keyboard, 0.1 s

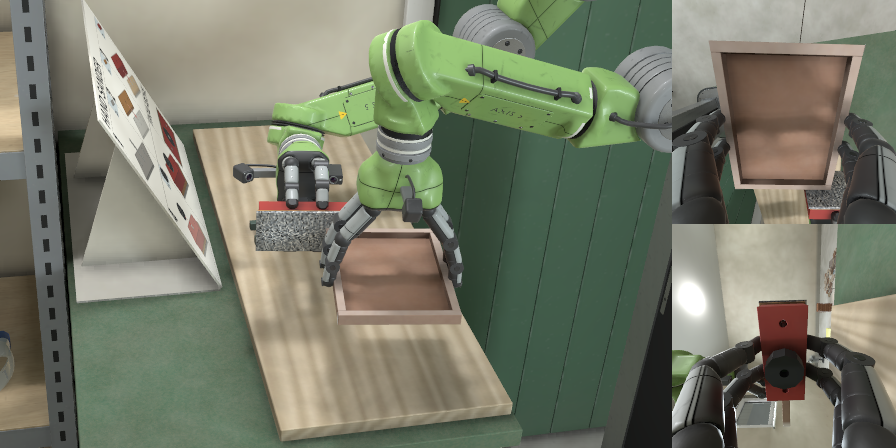R 6 712 1183, 7 0 -100, 1 100 0, 39, tips 18 -27 145, 18 28 146, -18 28 146, -18 -27 145. L 106 704 1075, 0 100 -1, -100 0 -8, 126, tips 19 73 146, 18 -71 147, -18 -71 146, -18 73 146. Base. Camera 870, 3 52 86, 100 -6 0

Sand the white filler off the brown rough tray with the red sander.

R> d23 w2 x15 L> x12
